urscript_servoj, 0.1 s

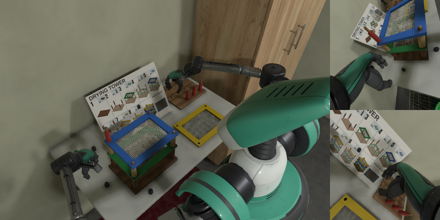R joints 85 56 -88 84 72 -49 24, 620 -279 188, 2 2 -100, 98 18 2, 36, tips 15 21 125, 24 72 125, 6 72 125, -10 40 66, -22 39 60. L joints 57 69 -53 93 100 -63 -40, 507 308 192, 0 1 -100, -58 82 1, 46, tips 15 -16 124, 24 -77 125, 6 -77 125, -10 -40 65, -21 -39 59. Torso joints 312. Base. Camera -112 528 1139, 49 -50 -71, -70 -71 2
servoj([1.4831, 0.9695, -1.5289, 1.4636, 1.2544, -0.8535, 0.4189]) # right
rq_move(160) # right
set_thumb([0.015, 0.021, 0.125]) # right
set_index([0.024, 0.072, 0.125]) # right
set_middle([0.006, 0.072, 0.125]) # right
set_ring([-0.010, 0.040, 0.066]) # right
set_little([-0.022, 0.039, 0.060]) # right
servoj([0.9888, 1.2012, -0.9200, 1.6292, 1.7421, -1.1035, -0.6941]) # left
rq_move(133) # left
set_thumb([0.015, -0.016, 0.124]) # left
set_index([0.024, -0.077, 0.125]) # left
set_middle([0.006, -0.077, 0.125]) # left
set_ring([-0.010, -0.040, 0.065]) # left
set_little([-0.021, -0.039, 0.059]) # left
set_torso([0.312])
set_base([0.000, 0.000, 0.0000])

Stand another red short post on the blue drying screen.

servoj([1.4387, 0.9988, -1.5046, 1.3517, 1.3268, -0.8064, 0.2726]) # right
rq_move(161) # right
set_little([-0.021, 0.039, 0.060]) # right
rq_move(132) # left
set_little([-0.021, -0.039, 0.058]) # left
